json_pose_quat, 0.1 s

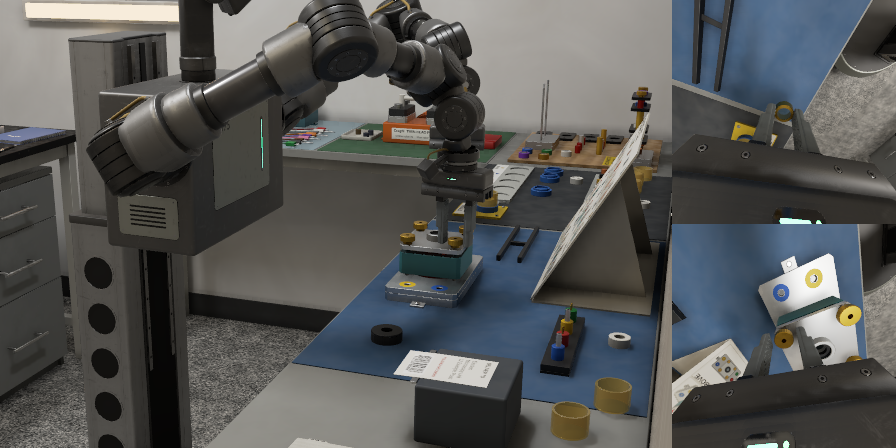R 525 17 101, 0 0 -100, -99 13 0, 35. L 426 391 106, 0 0 -100, -98 -20 0, 25. Base. Camera 908 -1486 566, -36 89 -28, 93 37 0
{"right": {"position": [0.525, 0.017, 0.101], "rotation": [0.002, 0.659, -0.752, 0.000], "gripper": 0.035}, "left": {"position": [0.426, 0.391, 0.106], "rotation": [0.000, -0.776, 0.631, 0.001], "gripper": 0.025}, "base": [0.000, 0.000, 0.000]}

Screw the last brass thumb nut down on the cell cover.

{"right": {"position": [0.525, 0.018, 0.102], "rotation": [0.002, 0.834, -0.552, -0.002]}, "left": {"gripper": 0.021}}
